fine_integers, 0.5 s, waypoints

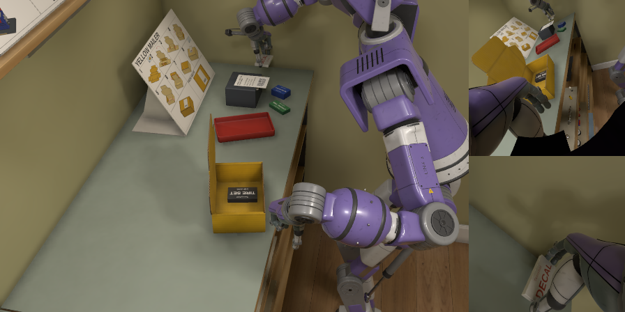R 428 -553 907, -20 3 -98, -14 -99 0, 74, tips 15 2 125, 24 92 125, 7 92 125, -10 41 57. L 258 392 951, 0 0 -100, -50 86 0, 54, tips 15 -13 124, 24 -81 125, 6 -81 126, -10 -40 66. Base. Camera 204 1338 1921, 14 -78 -61, -99 -15 -4
42774,-55327,90718,-31048,2170,3243,7442,1508,245,12456,2370,9181,12544,653,9194,12536,-986,4145,5731,25799,39241,95067,-8156,30314,-42,5366,1505,-1278,12411,2353,-8142,12537,617,-8146,12552,-973,-3991,6638,0,0,0

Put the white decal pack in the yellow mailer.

42767,-55325,93519,-31032,2185,3309,5932,1536,1790,12508,2354,8367,12602,647,8541,12511,-987,4233,5557,25824,39228,95070,-8159,30315,-41,5419,1540,-1261,12494,2356,-8082,12533,614,-8143,12556,-975,-3992,6629,-3,15,3
